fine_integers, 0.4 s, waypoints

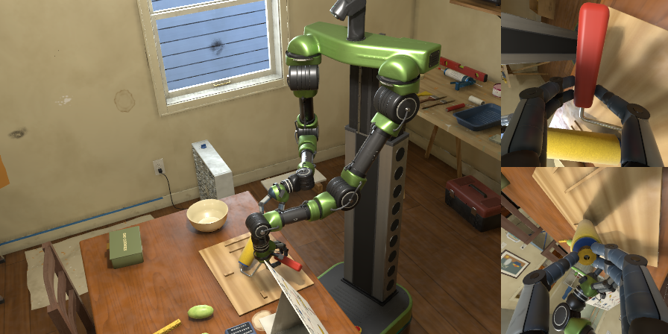R 423 -132 926, 77 8 -64, -55 60 -58, 17, tips 0 -16 144, 12 18 146, -12 18 147. L 501 26 859, -67 -4 -74, 73 9 -67, 24, tips 0 21 145, 12 -20 146, -12 -20 146. Base. Camera 1495 1147 2166, -54 -67 -51, -75 66 -8
42333,-13166,92595,-10575,20326,-3904,1673,0,-1589,14440,1152,1775,14612,-1151,1813,14688,50056,2598,85902,-16932,-18864,6964,2351,0,2076,14458,1152,-1967,14593,-1151,-2003,14588,0,0,0

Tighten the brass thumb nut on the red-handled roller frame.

42130,-13221,92363,943,22721,1470,186,0,1211,12941,1152,-525,13613,-1151,-887,13488,50044,2622,85946,-16861,-18844,7013,892,0,-485,13411,1151,571,13400,-1152,664,13307,-14,9,0
